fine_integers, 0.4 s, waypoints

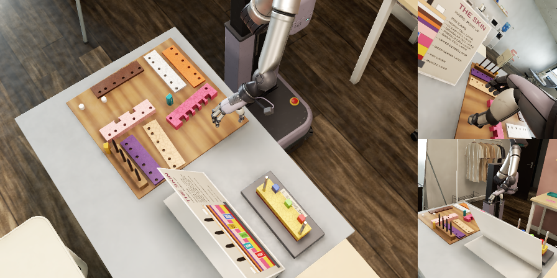R 293 -451 197, 7 -14 -99, -39 -92 10, 64, tips 12 1 104, 17 78 105, 4 77 105, -10 78 102. Base. Camera 882 -912 1576, -37 24 -90, 58 81 -2
29301,-45075,19658,29536,-5908,1443,6410,1222,86,10417,1741,7763,10537,351,7748,10510,-1015,7764,10186,0,0,0

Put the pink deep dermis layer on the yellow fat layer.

16086,-53774,22132,26871,-7585,1535,6437,1228,95,10419,1736,7710,10521,355,7814,10489,-1012,7783,10185,26,-1,3
